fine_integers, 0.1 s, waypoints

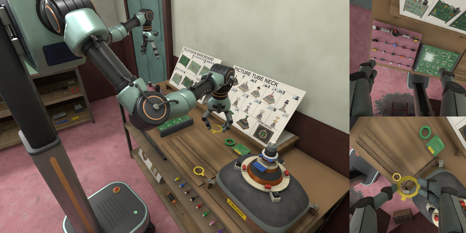R 446 -464 239, 0 1 -100, 62 -79 0, 41, tips 0 -29 145, 12 27 146, -12 29 146. L 657 237 360, 0 0 -100, 0 -100 0, 126, tips 0 75 145, 12 -74 147, -12 -74 147. Base. Camera -139 -849 760, 56 61 -56, 72 -69 -4
44568,-46383,23891,-29653,-10246,-85,4053,0,-2930,14499,1151,2739,14624,-1152,2927,14620,65651,23659,36027,-31400,1,36,12610,0,7514,14544,1152,-7407,14654,-1152,-7407,14654,0,0,0

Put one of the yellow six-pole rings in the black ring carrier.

43966,-53075,28282,-30843,-5761,-77,2591,0,-951,13907,1152,1264,14227,-1151,1332,14223,65641,23725,36020,-31404,1,17,12610,0,7516,14543,1151,-7410,14652,-1152,-7410,14652,14,-24,2
